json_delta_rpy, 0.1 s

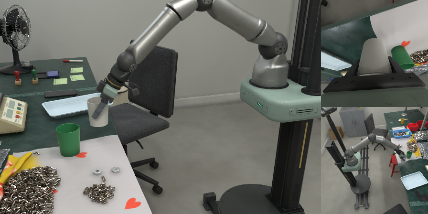R 777 12 108, 55 -9 -83, 17 99 0, 78. Base. Camera 885 1295 638, -25 -89 -38, -96 27 0

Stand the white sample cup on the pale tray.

{"arm": {"position": {"x": 4.3, "y": -22.6, "z": -0.4}, "rotation": {"roll": 0.0, "pitch": 0.0, "yaw": -0.9}, "grip": 0.67}}
